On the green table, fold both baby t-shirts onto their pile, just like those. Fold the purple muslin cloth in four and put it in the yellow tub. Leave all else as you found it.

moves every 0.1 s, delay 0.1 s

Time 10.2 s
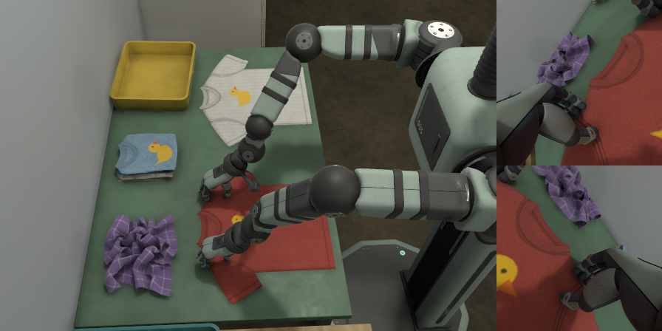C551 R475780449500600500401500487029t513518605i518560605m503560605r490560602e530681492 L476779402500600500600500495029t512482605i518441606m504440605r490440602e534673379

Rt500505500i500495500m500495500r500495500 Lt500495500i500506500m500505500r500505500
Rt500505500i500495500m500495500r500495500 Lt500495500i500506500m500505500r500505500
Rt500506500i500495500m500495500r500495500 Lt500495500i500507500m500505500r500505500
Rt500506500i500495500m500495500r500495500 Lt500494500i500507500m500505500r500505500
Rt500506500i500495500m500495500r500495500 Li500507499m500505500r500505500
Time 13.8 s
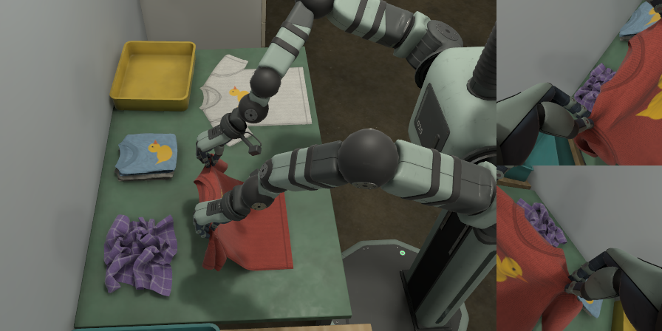C551 R471740448490599499401490486000t513531606i518543606m506543606r490539603e535656500 L472740402490599501599510493000t513470605i518458605m506459605r489462603e543643373

R497469500500500504500 L497469499500500504500
R496469500500499504500 L496469499500501505500
R495470500499499504500e505491505 L495470499500501505500
R495470500499499504500 L494470499501500504500
R493470500499500505500 L493470500501500504500
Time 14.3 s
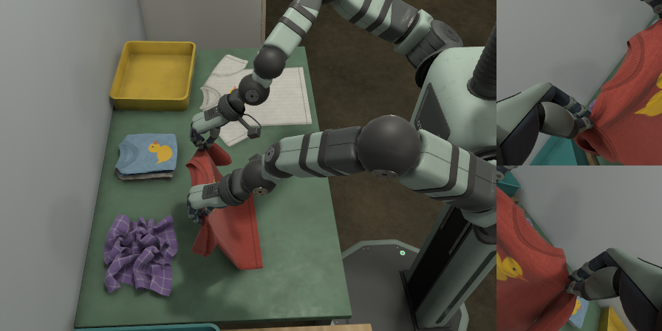C551 R468724448482598497403482486000t513531606i518543606m506543606r490539603e539648502 L469724401482598501598518492000t513470605i518458605m506458605r489462603e548634372

R493470500500500505500 L492470500500500505500
R492470500500500505500 L492470499500501505500
R492470499499499505500 L492470499500501505500
R492473499499499505500 L492473499501500505500
R493476500499500504500 L493477499501500504500
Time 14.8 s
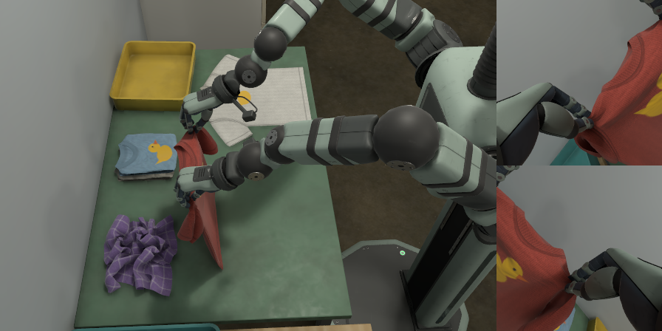C551 R463708448474596496405473485000t513532605i518543606m506543606r490539603e542642503 L464708401473596502596527492000t513470605i518458605m506458605r489462603e553628371

R495482500500500503500 L495483499500500503500
R497487500500500502500 L496487499500500503500
R499494500 L499493500
R500498500500500501500
hold
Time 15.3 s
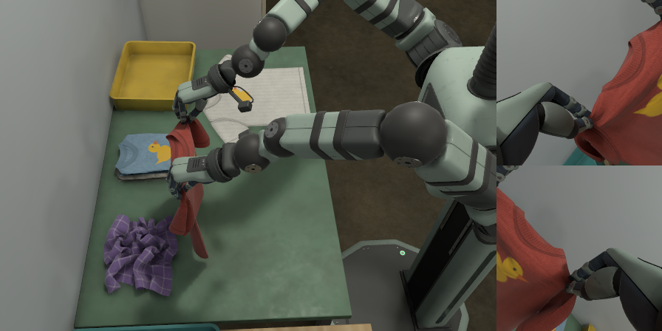C551 R460701448470595495406470485000t513532605i518543606m506543606r490539603e544639503 L461701401469595503595531492000t513470605i518458605m506458605r489462603e555626370

hold
R502499500
hold
hold
R502499499
